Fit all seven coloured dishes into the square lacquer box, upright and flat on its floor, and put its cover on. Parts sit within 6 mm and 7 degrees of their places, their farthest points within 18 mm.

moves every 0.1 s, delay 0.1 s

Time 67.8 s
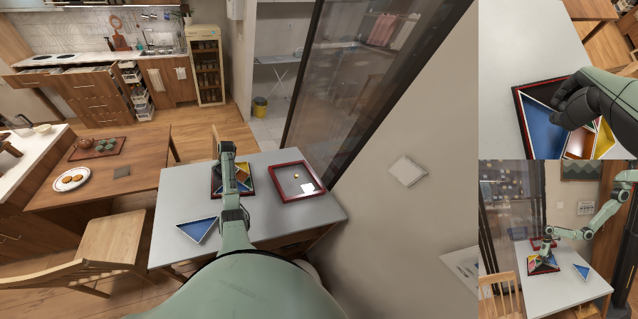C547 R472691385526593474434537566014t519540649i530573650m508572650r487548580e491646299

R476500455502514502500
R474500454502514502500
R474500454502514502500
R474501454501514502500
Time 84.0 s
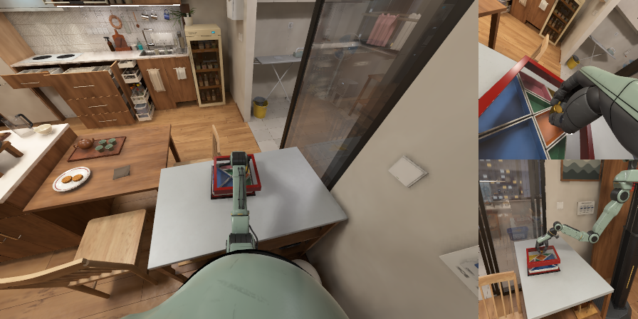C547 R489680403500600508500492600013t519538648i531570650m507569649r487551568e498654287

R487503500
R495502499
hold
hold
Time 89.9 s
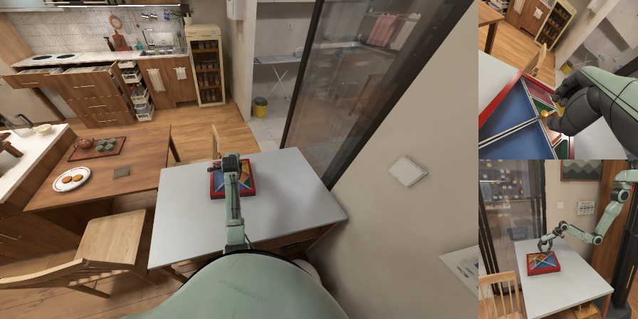C547 R485670393502598520501480598034t520530648i531582650m508583650r487548580e496659277

R500483475506500500500
R500490484504500500500
R500495491502500500500
hold
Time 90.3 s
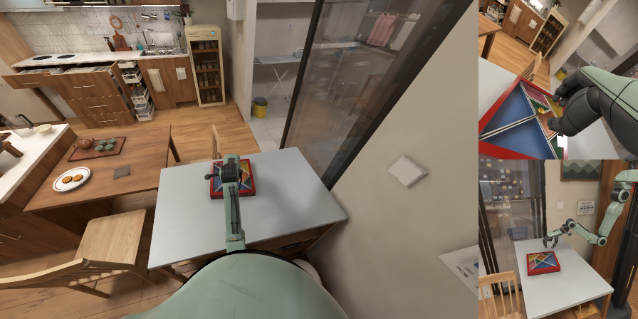C547 R485664386502596527501473596034t520530648i531582650m508583650r487548580e497662269

R500500499
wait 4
R500501500
hold
hold
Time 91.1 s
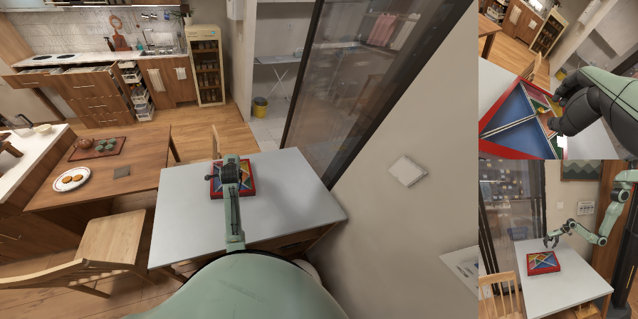C547 R485664385502596526501474596034t520530648i531582650m508583650r487548580e497662268

hold
hold
hold
hold
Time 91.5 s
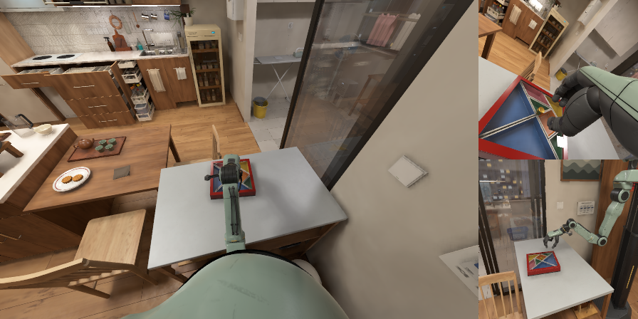C547 R485664385502596526501474596034t520530648i531582650m508583650r487548580e497662268

hold
hold
hold
hold
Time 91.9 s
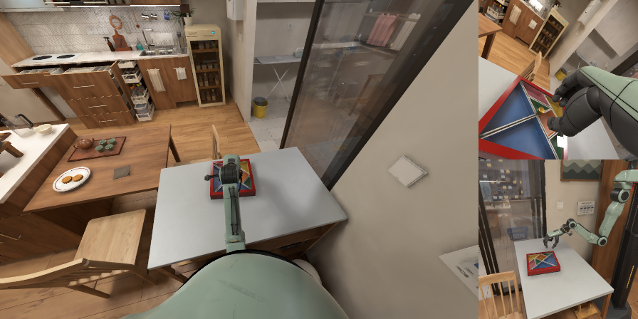C547 R485664385502596526501474596034t520530648i531582650m508583650r487548580e497662268

done
